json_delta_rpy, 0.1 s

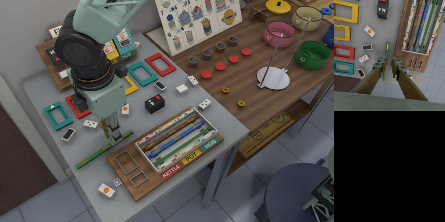R 688 -544 77, -3 1 -100, -4 100 1, 19. Base. Camera 829 -112 747, -38 -48 -79, -80 61 1

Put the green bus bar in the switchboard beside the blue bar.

{"arm": {"position": {"x": 5.2, "y": -2.7, "z": -6.1}}}
